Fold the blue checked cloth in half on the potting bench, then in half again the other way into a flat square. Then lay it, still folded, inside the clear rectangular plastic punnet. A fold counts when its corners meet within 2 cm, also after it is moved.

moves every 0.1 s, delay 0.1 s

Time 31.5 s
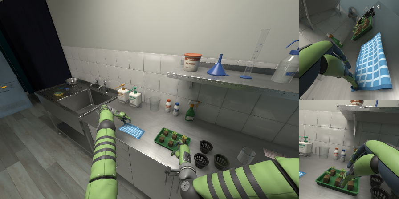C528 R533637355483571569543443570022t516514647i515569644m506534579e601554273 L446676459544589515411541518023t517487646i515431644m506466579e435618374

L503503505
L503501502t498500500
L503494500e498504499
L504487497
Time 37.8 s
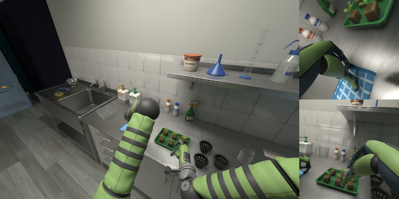C528 R533638355483571569543442570022t516514646i515569644m506534579e601554273 L479681434484596521409493460026t516490646i515432642m506466580e496566349

Lt498499500i500491503
L500502498500500499500t498504499i500487502
L498501497502500493500t499504500i500487502
L497500497504500489500i500488502
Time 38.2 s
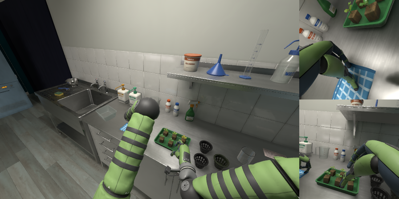C528 R533638355483571569543442570022t516514646i515569644m506534579e601554273 L479681434484596521409494460028t516490646i515428644m506466580e495565349

L497500497504500491500i501492501
L498500498i501495500
Lt500495501i501508498
Lt500487501i500519496m501500497
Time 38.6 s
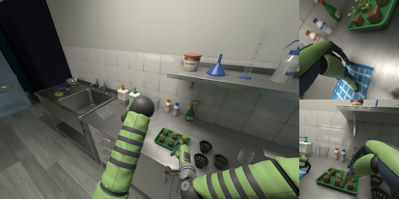C528 R533638355483571569543443570022t516514646i515569644m506534579e601554273 L479680434493597525409504460037t515493646i515416645m506466580e490564350

L500501499t500501499i500502499m500500501
Li500500501
Lt499500500i500498501m500501502
L501495499500500498500t500492500i500509500e501501500
